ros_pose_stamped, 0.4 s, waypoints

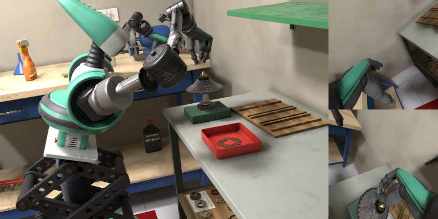R 514 -56 1031, -1 0 -100, 86 50 0, 16, tips 13 30 124, 23 60 125, 5 62 125, -10 43 55, -22 42 51. L 453 298 985, 0 -1 -100, -100 0 0, 96, tips 15 12 123, 21 -106 124, 4 -106 125, -13 -107 122, -28 -104 102. Base. Camera 109 -1364 1315, 18 93 -32, 97 -22 -12
right_pose: {position: {x: 0.5145, y: -0.0556, z: 1.0313}, orientation: {x: -0.499, y: -0.867, z: 0.001, w: 0.003}}
right_gripper: {position: 0.0165}
right_thumb: {thumb_x: 0.0134, thumb_y: 0.0295, thumb_z: 0.1239}
right_index: {index_x: 0.0231, index_y: 0.0597, index_z: 0.1252}
right_middle: {middle_x: 0.0055, middle_y: 0.0623, middle_z: 0.1253}
right_ring: {ring_x: -0.0103, ring_y: 0.0428, ring_z: 0.0555}
right_little: {little_x: -0.0222, little_y: 0.0416, little_z: 0.0506}
left_pose: {position: {x: 0.4526, y: 0.2977, z: 0.9849}, orientation: {x: 0.708, y: -0.707, z: 0.003, w: 0.002}}
left_gripper: {position: 0.0960}
left_thumb: {thumb_x: 0.0151, thumb_y: 0.0120, thumb_z: 0.1231}
left_index: {index_x: 0.0211, index_y: -0.1057, index_z: 0.1242}
left_middle: {middle_x: 0.0040, middle_y: -0.1062, middle_z: 0.1253}
left_ring: {ring_x: -0.0125, ring_y: -0.1069, ring_z: 0.1216}
left_little: {little_x: -0.0281, little_y: -0.1044, little_z: 0.1022}
base: {forward: 0.0000, left: 0.0000, turn_left: 0.000}

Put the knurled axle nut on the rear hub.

right_pose: {position: {x: 0.5114, y: -0.0996, z: 1.0234}, orientation: {x: -0.388, y: -0.922, z: 0.006, w: 0.003}}
right_gripper: {position: 0.0019}
right_thumb: {thumb_x: 0.0149, thumb_y: 0.0486, thumb_z: 0.1179}
right_index: {index_x: 0.0214, index_y: 0.0494, index_z: 0.1215}
right_middle: {middle_x: 0.0053, middle_y: 0.0522, middle_z: 0.1211}
right_ring: {ring_x: -0.0106, ring_y: 0.0423, ring_z: 0.0559}
right_little: {little_x: -0.0219, little_y: 0.0416, little_z: 0.0505}
left_pose: {position: {x: 0.4526, y: 0.2978, z: 0.9846}, orientation: {x: 0.708, y: -0.707, z: 0.003, w: 0.002}}
base: {forward: -0.0001, left: -0.0002, turn_left: -0.001}
